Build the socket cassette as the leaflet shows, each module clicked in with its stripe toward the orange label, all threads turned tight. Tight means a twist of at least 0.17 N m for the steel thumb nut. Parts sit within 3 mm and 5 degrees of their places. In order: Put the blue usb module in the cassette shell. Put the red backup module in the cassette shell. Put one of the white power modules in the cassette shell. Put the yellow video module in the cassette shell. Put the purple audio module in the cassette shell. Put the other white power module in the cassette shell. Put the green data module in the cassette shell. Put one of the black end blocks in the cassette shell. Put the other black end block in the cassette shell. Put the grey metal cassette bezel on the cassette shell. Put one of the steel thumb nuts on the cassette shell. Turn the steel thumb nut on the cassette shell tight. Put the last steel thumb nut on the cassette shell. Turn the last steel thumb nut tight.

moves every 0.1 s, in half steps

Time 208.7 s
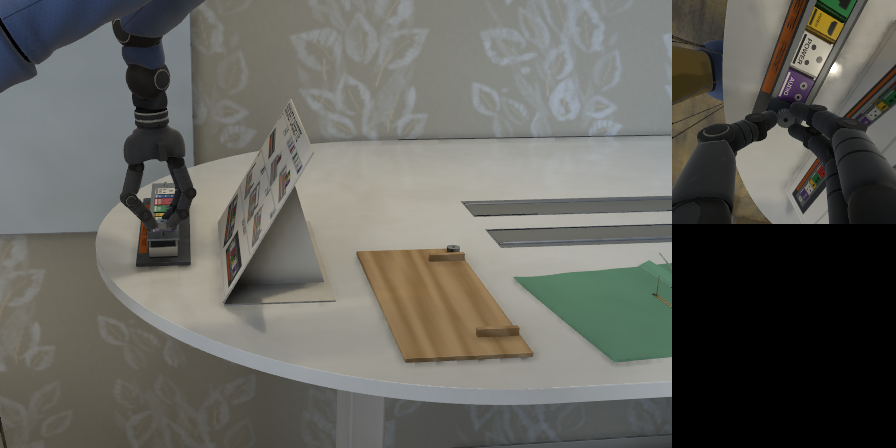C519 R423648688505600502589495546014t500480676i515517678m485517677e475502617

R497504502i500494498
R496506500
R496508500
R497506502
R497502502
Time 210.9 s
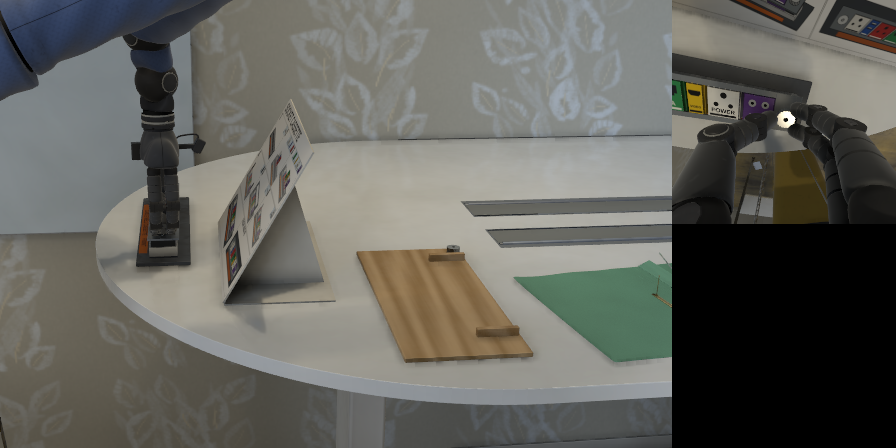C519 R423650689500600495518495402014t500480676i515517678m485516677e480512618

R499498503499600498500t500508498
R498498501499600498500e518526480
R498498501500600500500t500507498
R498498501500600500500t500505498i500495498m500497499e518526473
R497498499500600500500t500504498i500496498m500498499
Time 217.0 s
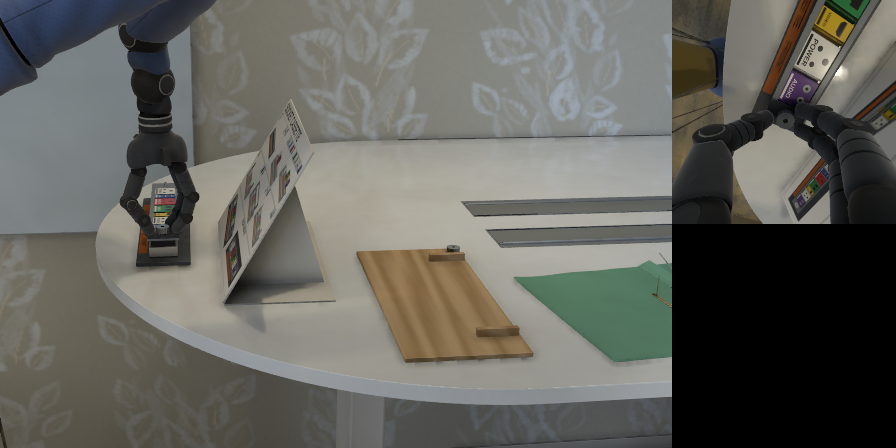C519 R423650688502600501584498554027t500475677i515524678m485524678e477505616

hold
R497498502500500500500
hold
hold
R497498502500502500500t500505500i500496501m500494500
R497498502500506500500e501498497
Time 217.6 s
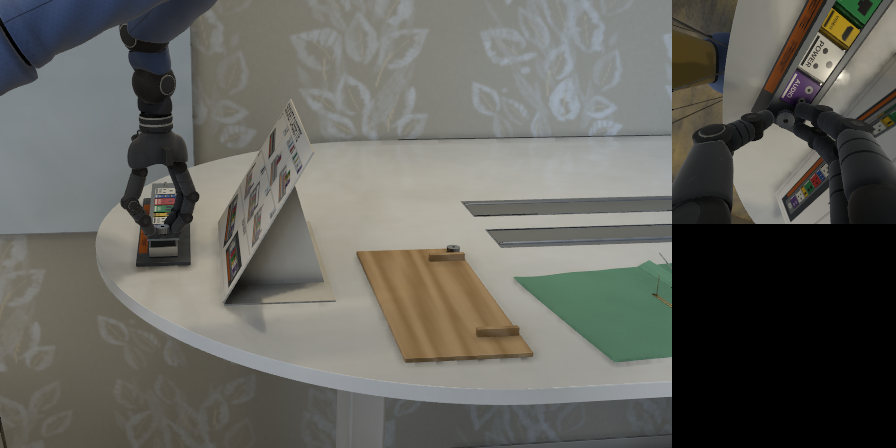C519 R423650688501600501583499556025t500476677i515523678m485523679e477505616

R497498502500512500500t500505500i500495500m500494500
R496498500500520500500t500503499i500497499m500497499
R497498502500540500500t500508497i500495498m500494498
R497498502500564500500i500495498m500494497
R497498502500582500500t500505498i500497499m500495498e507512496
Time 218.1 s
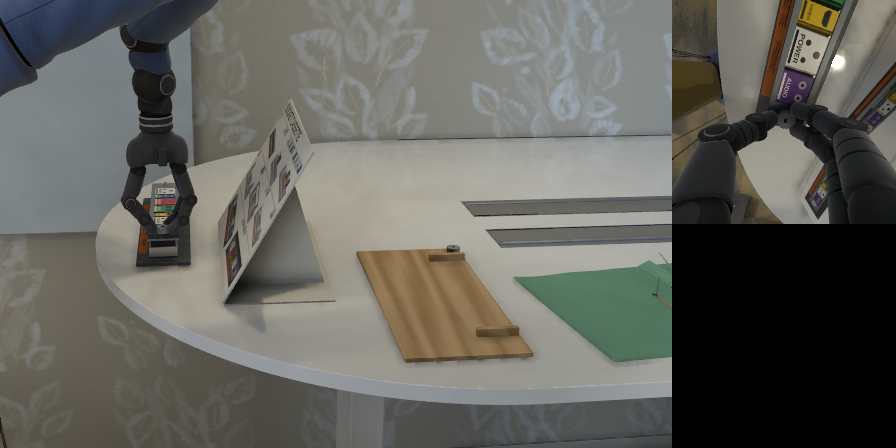C519 R423650689501600500596499528015t500481676i515517677m485518678e477506616

R498498504499592498500t500506498i500497499m500494498
R498498504499596498500t500507497i500496498
R497498502500598500500t500509496i500495498m500492497e510518494
R498498501500598500500t500509496
R498498501500596500500t500510497i500494498m500491497
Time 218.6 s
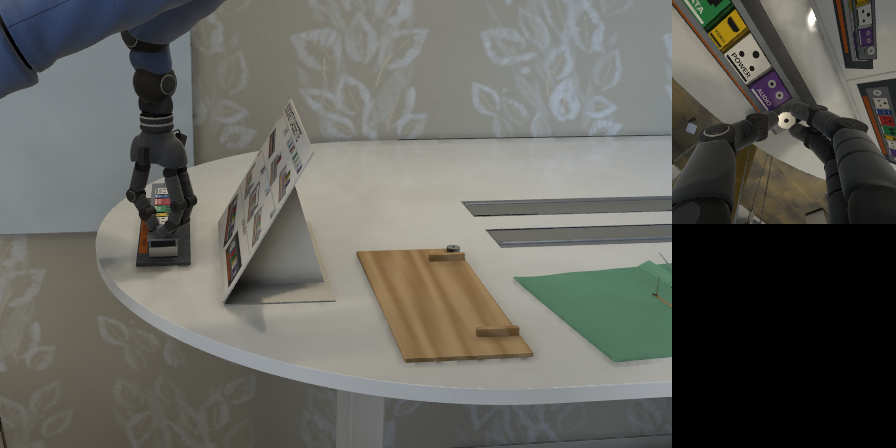C519 R423650689501600499583499445013t500482676i515517677m485518678e479509616

R498498501499596498500t500511496i500493498m500490497e510518494
R498498501499596498500t500512495i500492497m500489496
R498498501500596500500t500512496i500493498m500490497e509520492
R498498501500598500500t500511496m500491497
R497498499500596500500
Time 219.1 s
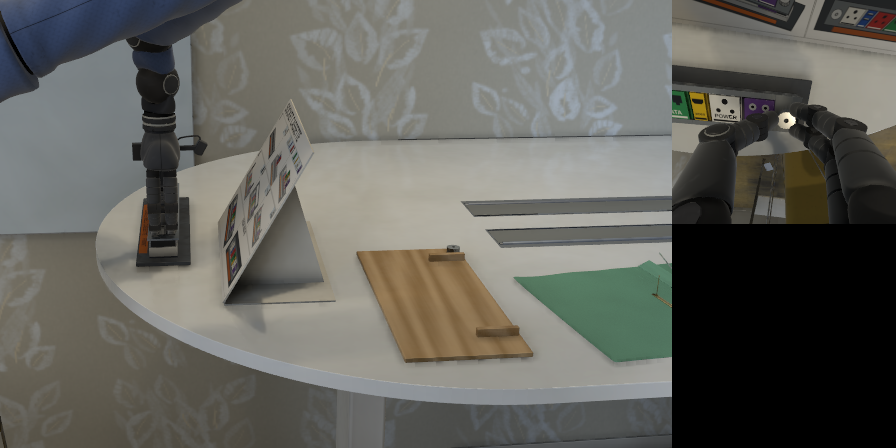C519 R423650689500600499509499400013t500482676i515516677m485518678e481514615

R497498499500596500500t500509496i500495498m500492497e510518489
R497498499500596500500t500508497
R496498500500596500500i500496499m500493498
R496498500500596500500e509516488
R496498500498598501500m500494498
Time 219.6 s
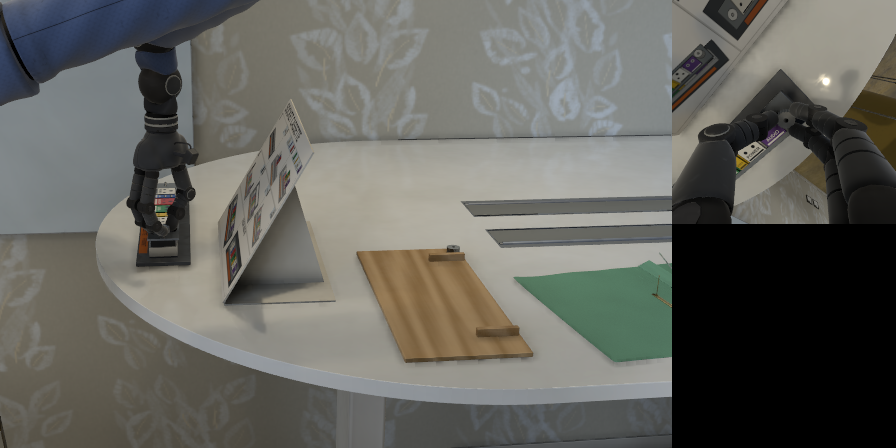C519 R424651689499600500428499431013t500481676i515516677m485517678e484518612

R496498500498598501500
R496498500500596500500t500507498i500497499
R496498500499596498500e510516489
R494498501500596500500m500495498
R494498501500596500500t500506498e506514491
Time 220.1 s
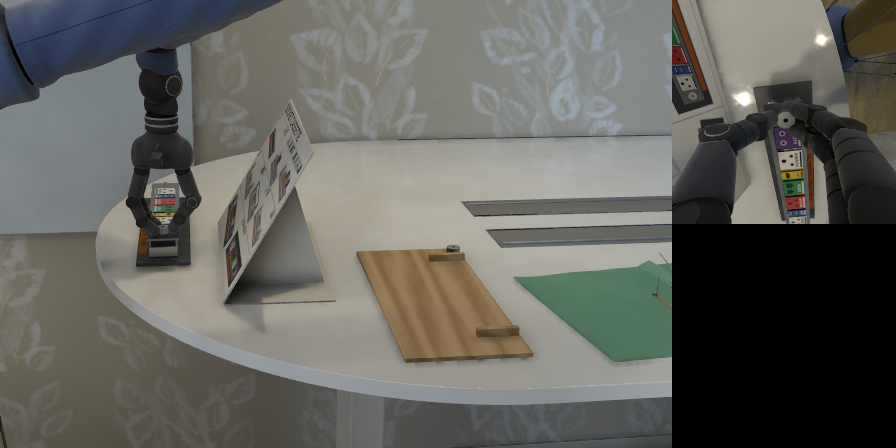C519 R424651688499600500401499513014t500481677i515516677m485517678e486523610

R496498500500596500500i500498499m500496499
R494498501500596500500t500506498
R494498501500598500500e506516491
R495498503500596500500t500506498i500499500m500497499
R495498503500596500500e506514494
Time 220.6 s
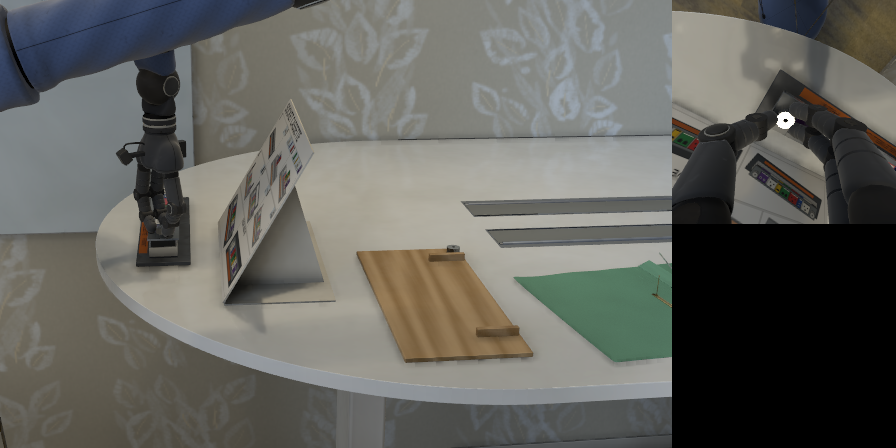C519 R423651688500600501448499586014t500480677i515516677m485517678e487526610

R495498503500596500500
R495498503500596500500t500505498e508512493
R495500503500592500500e499490498
R495498503500580500500i500500499e489466502
R495498503500556500500i500499499
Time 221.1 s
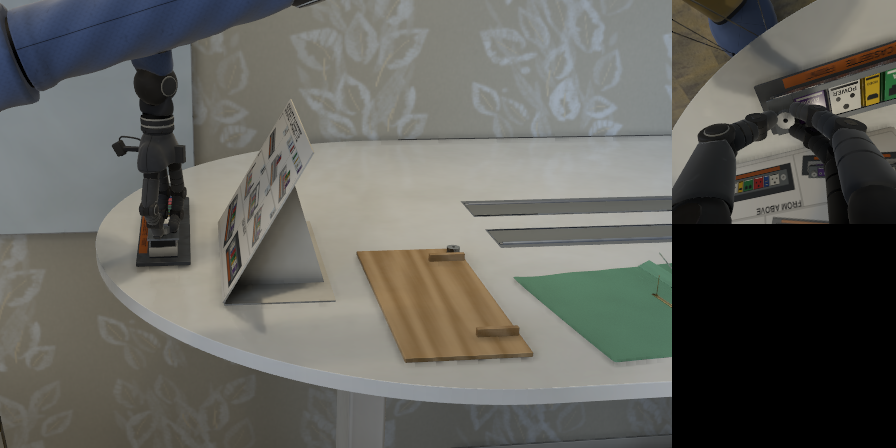C519 R423651688500600501529499596014t500480676i515516677m485517678e486524611

R497498502500528500500t500506498e500494493
Rt500508497i500497499m500495498
Rt500509497i500496499m500494498
hold
R497498502500496500500t500505499i500498500m500496499
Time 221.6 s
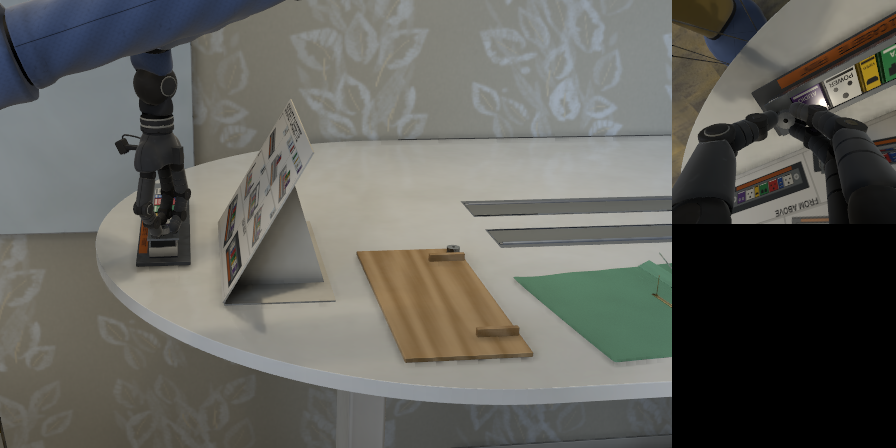C519 R423651688500600501541499591014t500481676i515516677m485517678e486523611

R498496504500492500500t500501500i500500499m500499500
R498494504502478499500t500498500i500502500m500502500
R498494501502454499500t500497500i500503500m500503500
R498494501500430500500t500497499i500504500m500505500e499490491
R498496501500414500500t500498499i500504500
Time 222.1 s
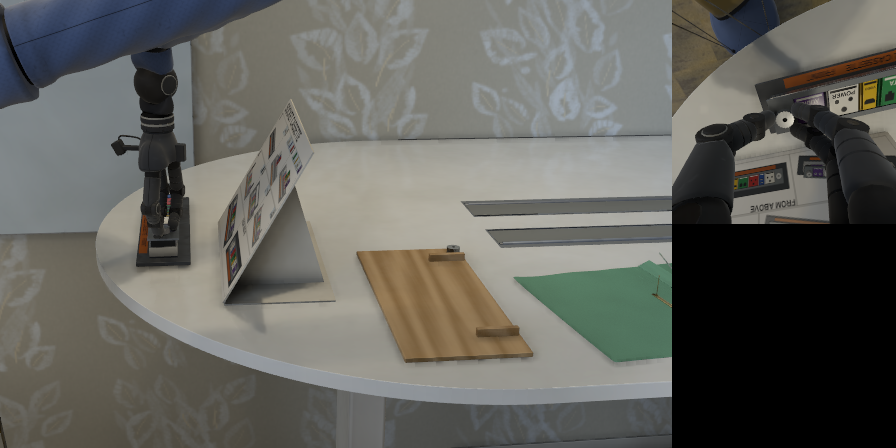C519 R423650688500600502509498600020t500477677i515519677m485520678e485521610

R498498501500406500500m500504500e499490491
R498500501500402500500t500499500i500503501
R498498501500402500500e497488495
R498498501499402498500t500499501i500502501
R499496503499404498500
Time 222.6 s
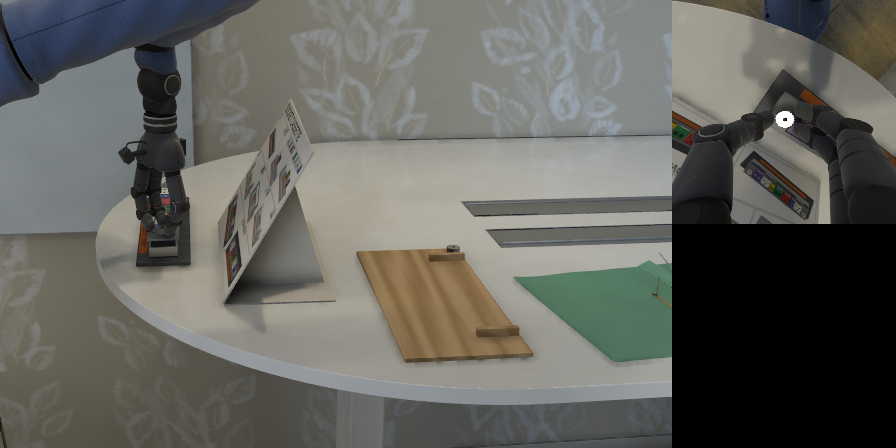C519 R424650688499600501428498570026t500475676i515523678m485524678e484518611

R498498504500402500500t500499500e497490499
R498498504500402500500
R497498502500404500500e494486501
R497498502500402500500
R497498502500402500500e493488504
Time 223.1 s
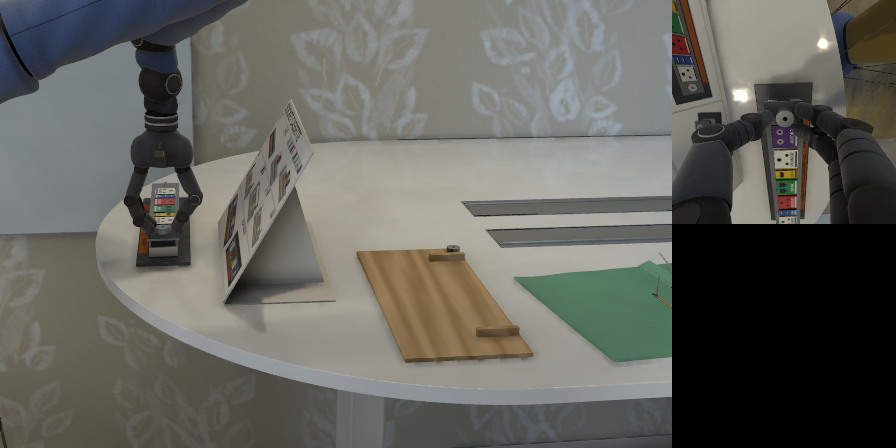C519 R424650689498600500401498487027t500474676i515523678m485524678e482514612

R497498502500404500500
R495498503500404500500e491484508
R495498503500402500500
R495498503502404499500e491484505
R496498500502404499500
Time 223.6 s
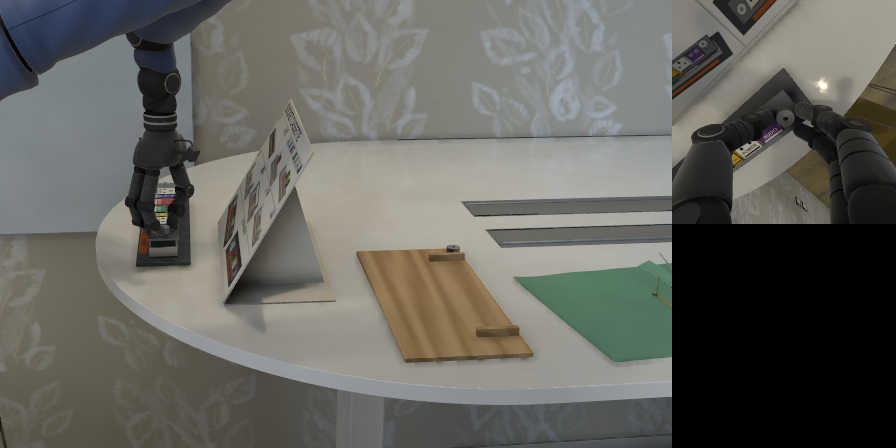C519 R423650689499600499448498414027t500474676i515523678m485524678e479510615

R496498500500402500500e490484506
R496498500500402500500
R494496501500404500500e492484502
R494498501500402500500
R496498500500402500500e492486502
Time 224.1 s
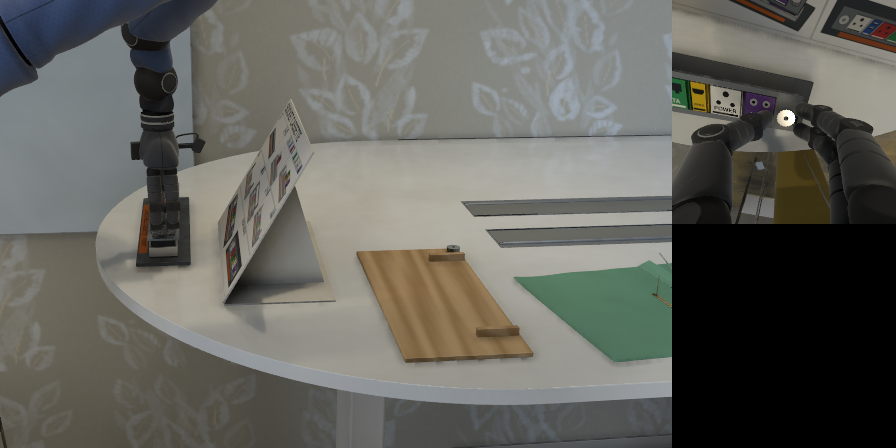C519 R423650689501600499536499407027t500474676i515523678m485524678e476505618

R497498499500402500500
R497496499500404500500e492484498
R496498500500404500500
R495498499500402500500e493488497
R495498499500402500500
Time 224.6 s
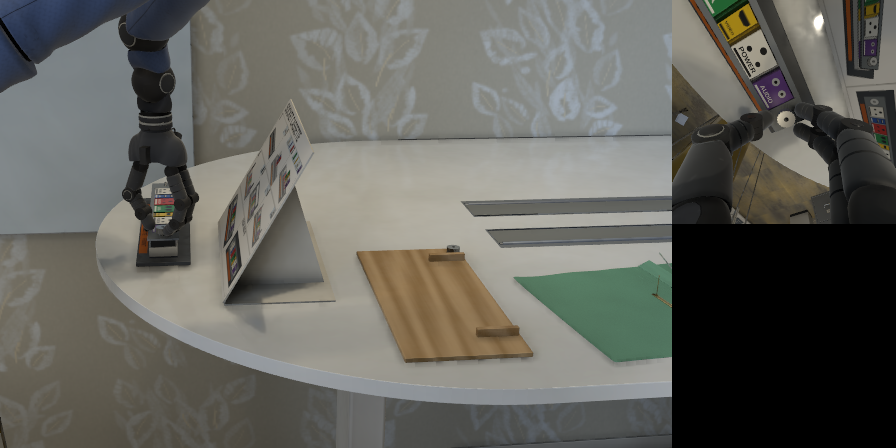C519 R423650689502600500596498471027t500474676i515523678m485524678e474501619

R497498499500404500500e495488496
R497500499500404500500
R497502499500414500500e498492497
R497502499500428500500
R498500501500454500500
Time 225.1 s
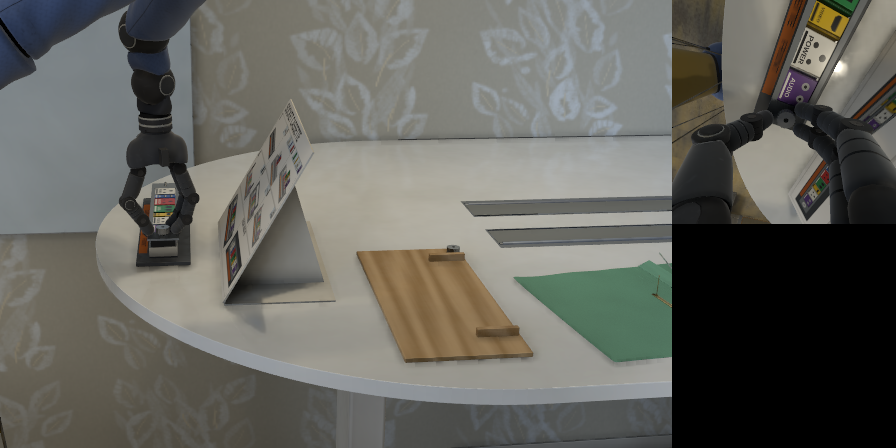C519 R423650688501600501587498550027t500474676i515523678m485524678e472497619

hold
R496498500500498500500
R496498500
Rt500502500i500498500m500497500
R497498502500502500500t500505500i500495500m500495500
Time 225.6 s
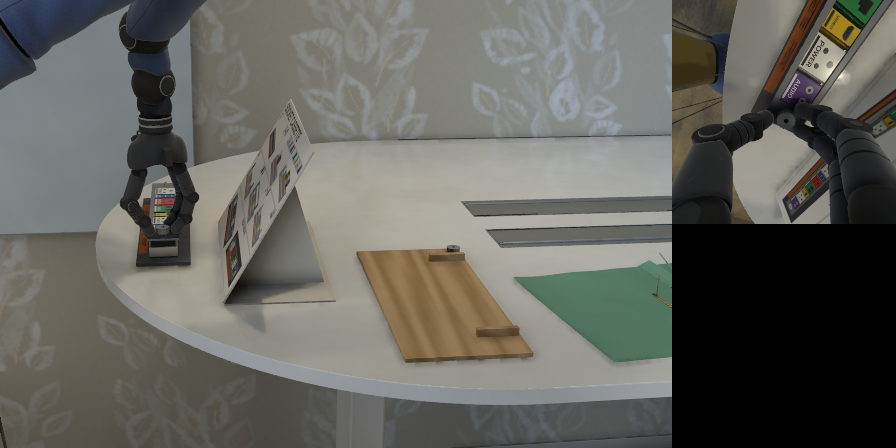C519 R423651688501600501583499556025t500475676i515523678m485523678e472498619

R497498502500504500500m500495500
R498498501500510500500t500505500i500496500m500495500
R498496501500516500500t500504499i500496499m500496499
R496496500500536500500t500510496i500492497m500491497e502504496
R497498502500560500500t500509496i500493497m500493497
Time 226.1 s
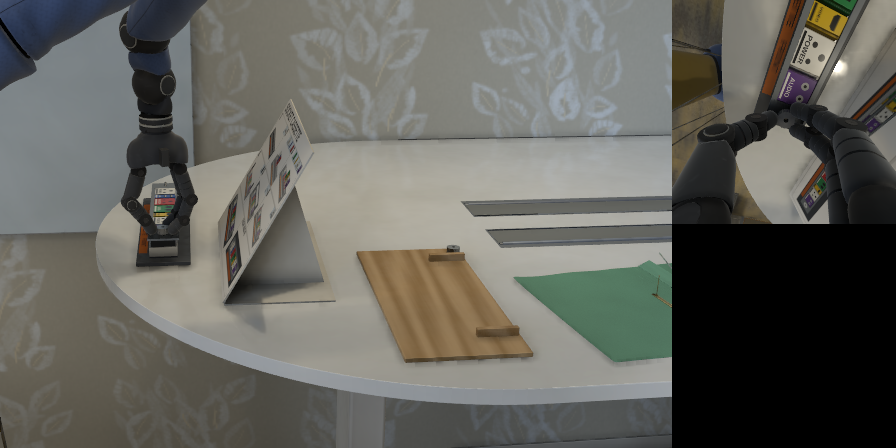C519 R423650688501600501593499537014t500481676i515517677m485518678e472498618

R497498502500580500500
R497498502499590498500t500509497m500493498e509514499
R497498502499596498500t500510496i500493497m500492497
R498496504500596500500t500511495i500492497e510514497
R498498504500596500500
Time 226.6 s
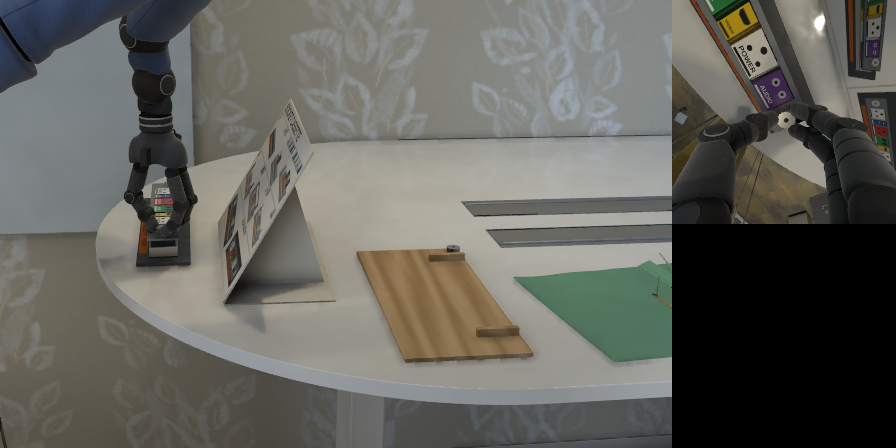C519 R423651689501600500589499455013t500481676i515517677m485517677e474501618

R498498501500596500500t500511496
R498496501500596500500i500491497m500492497e511518491
R498496501500598500500t500512495m500491497
R498498501500600500500m500492497e511518491
R498498501500602500500t500512495i500492497
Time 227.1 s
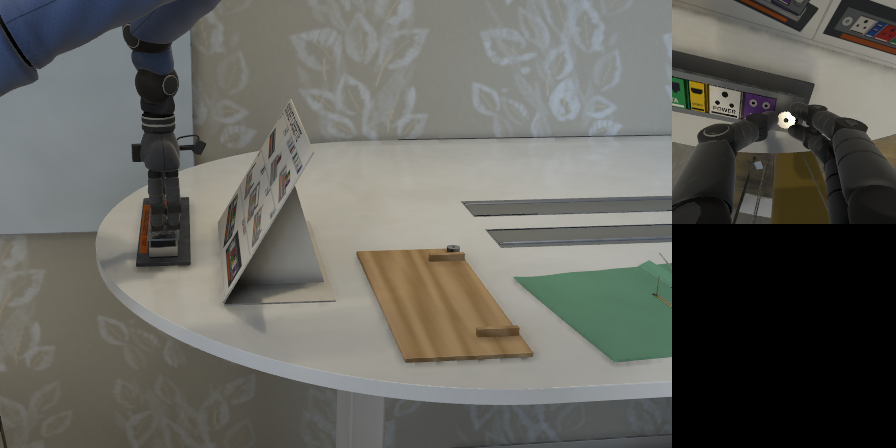C519 R423651689500600499520499402013t500481676i515517677m485516677e477506617

R497496499499602498500
R497498499498602501500e512518488
R497498499500602500500
R497496499500600500500
R497496499500598500500
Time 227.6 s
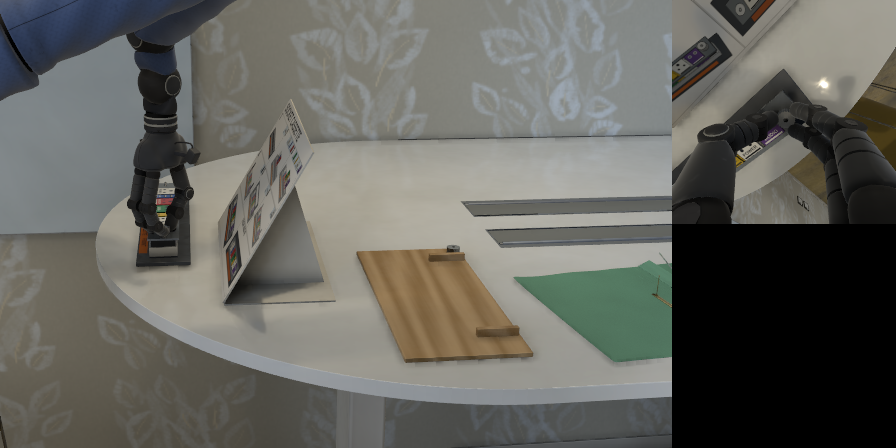C519 R424651689499600499433499426013t500481676i515516677m485516677e480511614

R497498499498596501500e512520488
R495498499500596500500
R495496499499596498500
R495498499500596500500m500494498e508518490
R496498500500596500500
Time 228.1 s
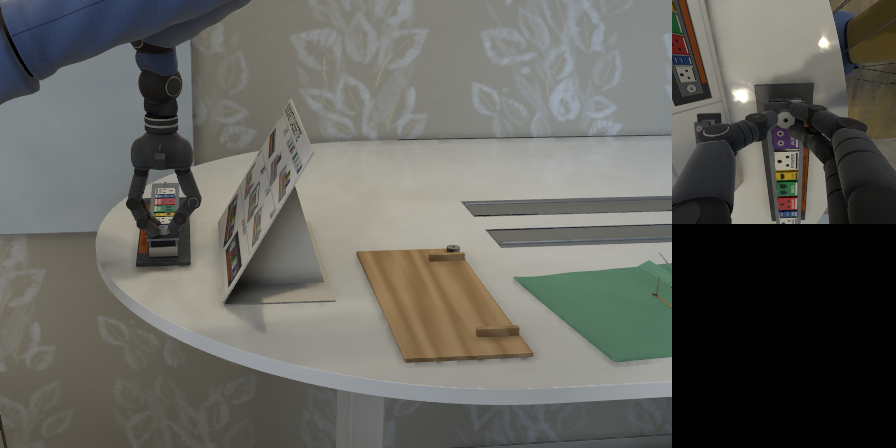C519 R424651688499600500400499505013t500481676i515516677m485516677e483515612

R495496499500596500500
R495498499500596500500e510518489
R494498501500596500500
R494496501500596500500e506514494
R494498501500596500500
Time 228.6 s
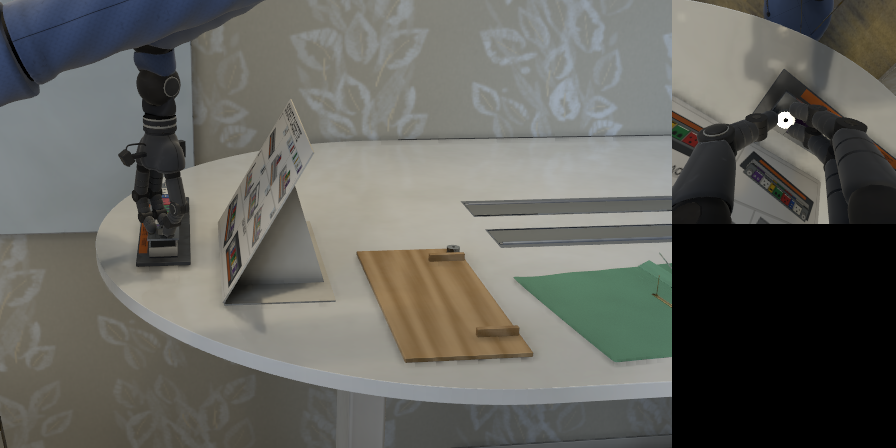C519 R424651688500600501441499581013t500481676i515516677m485516677e484519611

R494498501500596500500e508516493
R494496501500596500500
R494498501500598500500e507514496
R495498503500590500500
R495496503500578500500
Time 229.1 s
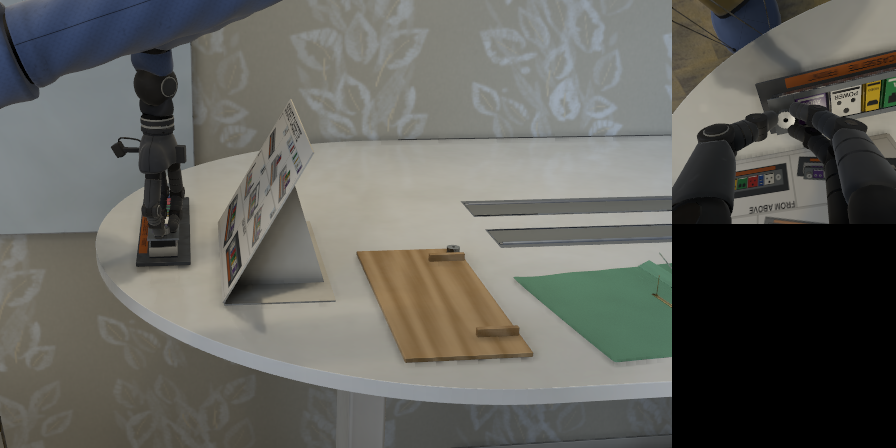C519 R423651688501600501522499597013t500481676i515516677m485516677e486522611

R495498503500554500500e504508495
R495498503500526500500
hold
hold
R497494502500492500500t500509496i500495498m500495498
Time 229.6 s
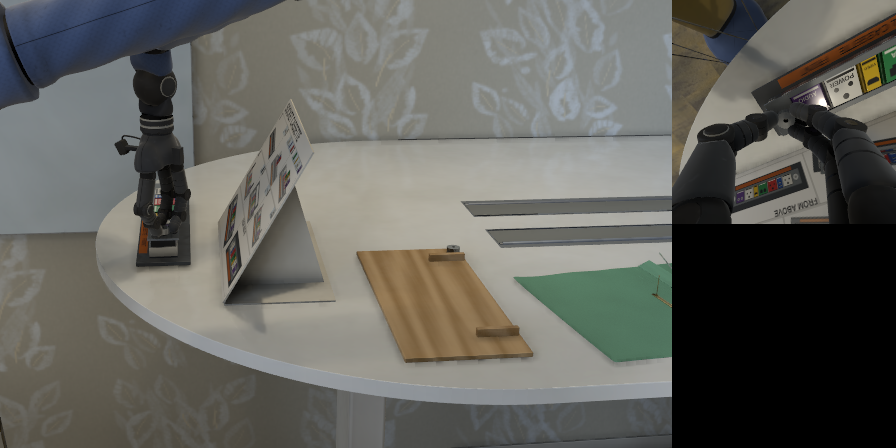C519 R423651688501600501539499592013t500481676i515516677m485516677e486523612

R497494502500484500500t500503499i500498499m500498499
R497492502500462500500t500499500i500501500m500501500
R497490502500438500500t500498500i500502500m500502500e500490488
R498492501500420500500t500497500i500503500m500503500e498488489
R498496501500410500500t500497500i500503500m500503500e499490491
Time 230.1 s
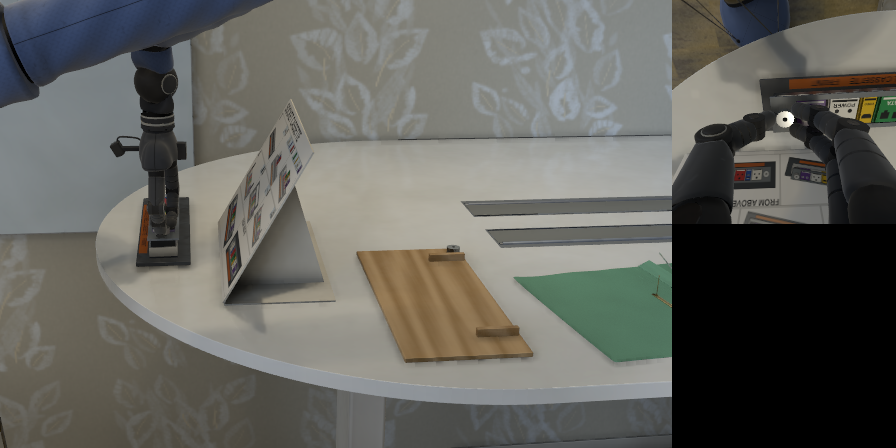C519 R423650688500600501490499599019t500478676i515519677m485519677e485521611

R499498503500404500500
R499498503500402500500i500503500m500503500e499492494
R498500501500404500500t500499500m500503500
R498498501500404500500i500503500e497488495
R498498501500404500500i500502501
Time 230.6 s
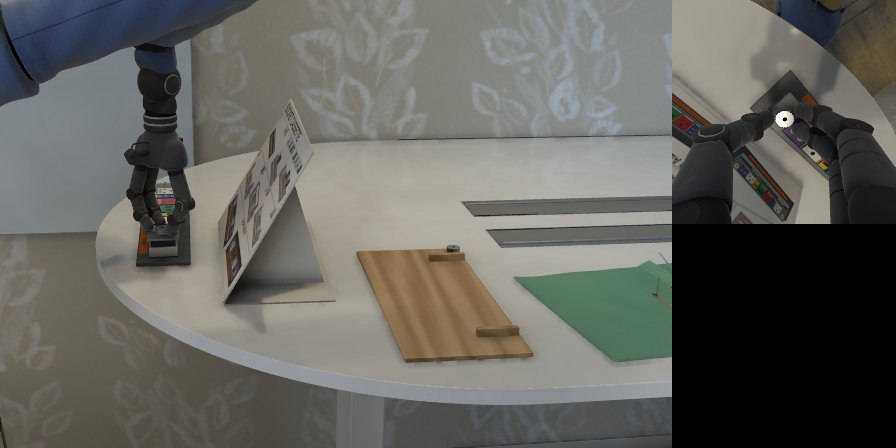C519 R424650688499600501416498554025t500475676i515523677m485523678e484518611

R498498504500404500500e496488500
R498498504500404500500t500499501
R498496504502404499500e494486501
R497498502502402499500t500499500
R497498502500404500500m500501501e493486504
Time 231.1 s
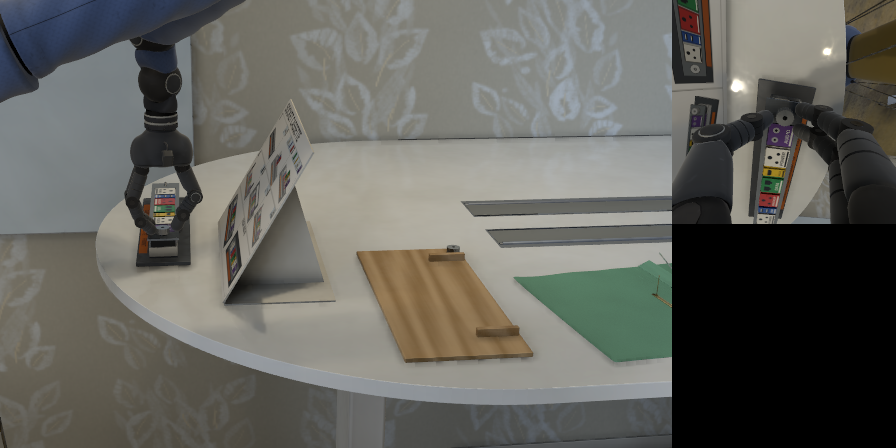C519 R424650689498600500405498468027t500474677i515524678m485523678e482514612

R497498502500404500500
R497498502500404500500
R494498501500404500500e489484509
R494498501500402500500
R494498501502402499500
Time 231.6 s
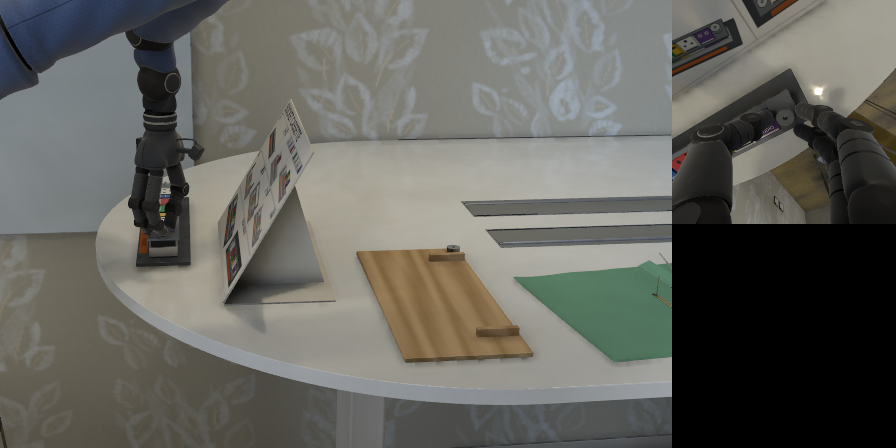C519 R423650689499600499466498406028t500474676i515524678m485524678e479509615

R496498500502404499500e492486502
R496498500500404500500
R497496502500404500500
R496498500500404500500e490486503
R496498500500404500500
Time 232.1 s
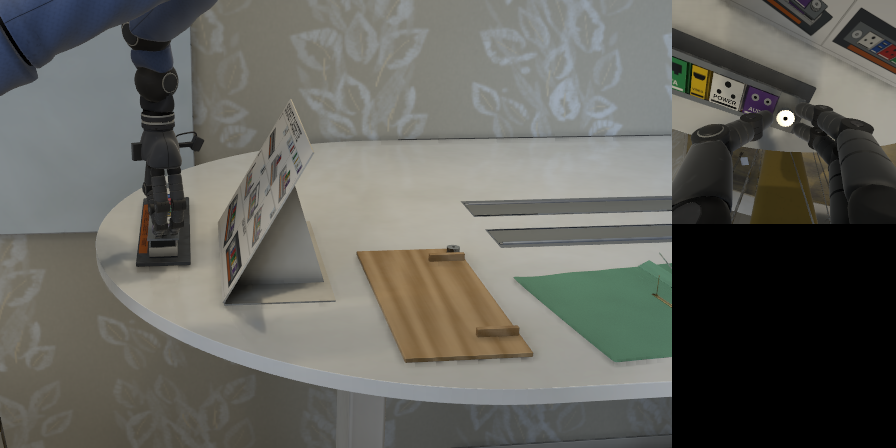C519 R423650689500600499551499414028t500474676i515524678m485524678e477505617

R496498500500404500500e491484501
R496498500500402500500
R495498499500402500500
R496498498500404500500e495488496
R497498499500404500500
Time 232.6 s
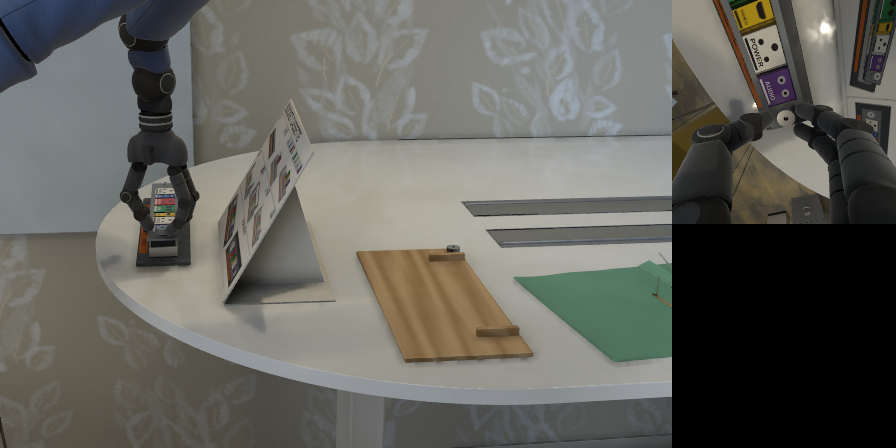C519 R423650688501600499599499486028t500474676i515524678m485524678e474501618

R497498499500404500500e493486497
R497500499500410500500
R496502500500420500500e498492497
R496502500500442500500
R498500501500472500500
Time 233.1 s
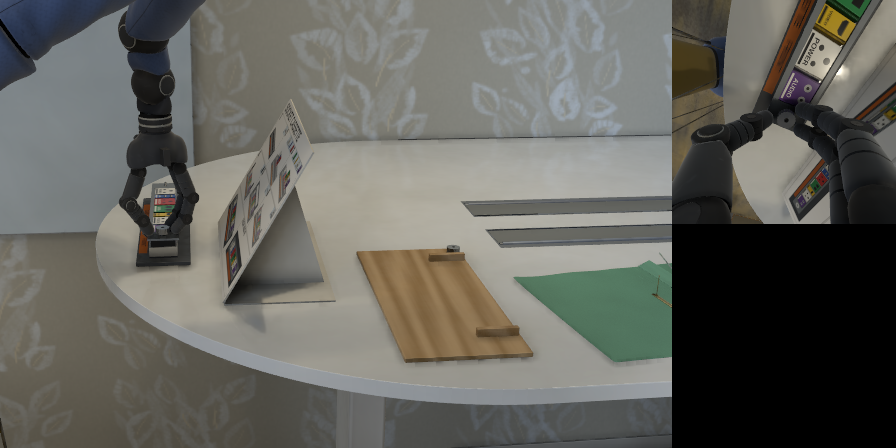C519 R423650688501600500585499552028t500474676i515524678m485524678e472498619

R498498501
hold
hold
R497498502500502500500t500504500i500495500m500494500
R497498502500506500500
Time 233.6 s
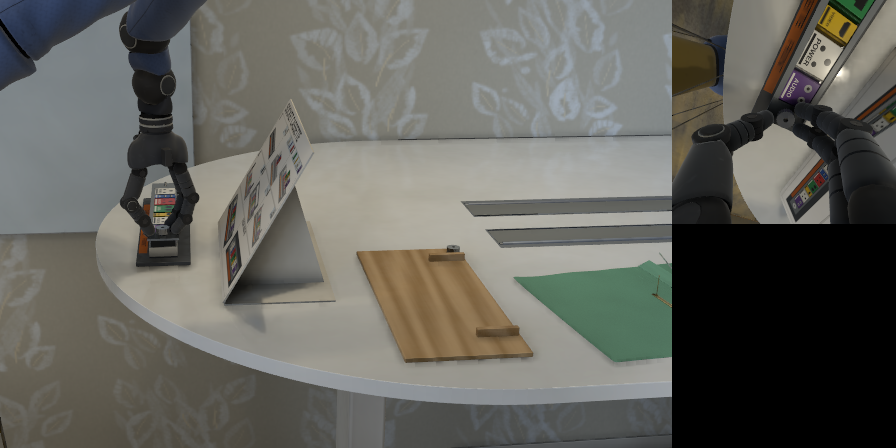C519 R423650688501600501586499551021t500477676i515521678m485521679e472498618

R496498500500512500500t500504500i500495500m500494499
R496498500500520500500t500504500i500495500m500494499
R497500502500540500500t500504500i500495500m500494500
R497500502500564500500t500504500i500498500m500499500e507510500
R497498502500582500500t500504498i500497498m500496498
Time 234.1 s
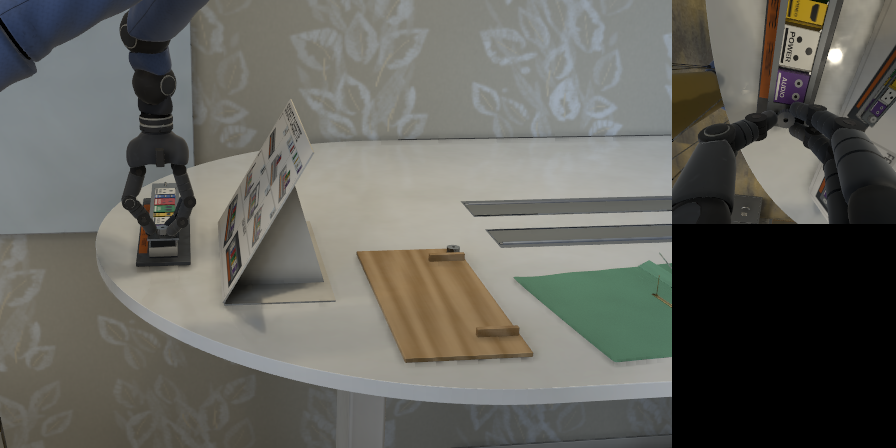C519 R423650689501600500599499517015t500480677i515517679m485518679e473499618

R495498503499592498500t500514494i500489496m500488495
R497500502499598498500t500523489i500482492m500480491e511520498
R497498502500598500500t500524488i500480491m500478490
R497496502500598500500t500524488m500479491e511516491
R498496501500596500500i500481492
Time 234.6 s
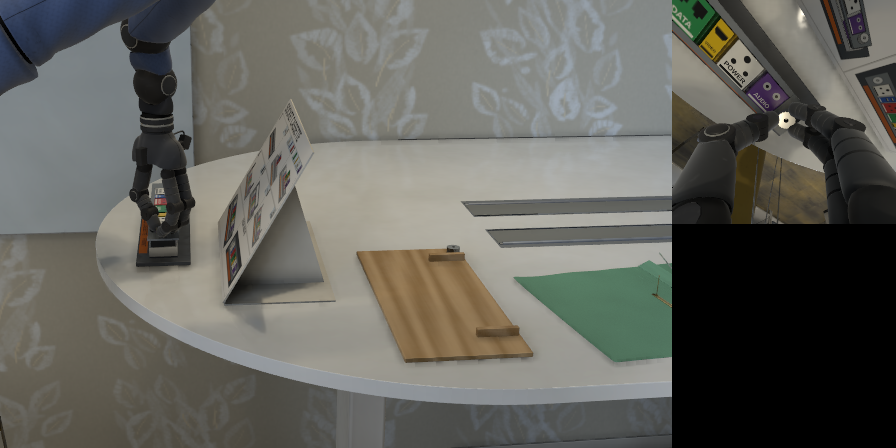C519 R423651689501600499575499434011t500482675i515515677m485516678e475503618

R497496502500598500500
R498496501500598500500e511516491
R497496499500598500500
R496496500499598498500
R496496500498596501500e513520490
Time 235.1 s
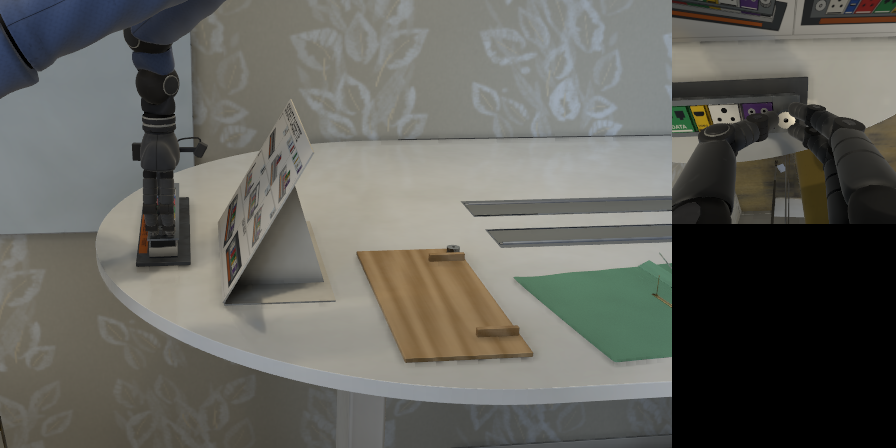C519 R423651689500600499494499400011t500482675i515515677m485516678e478508617

R496496500500596500500
R496496500500598500500
R495496499500598500500e512520486
R495496499500596500500
R495496499500596500500
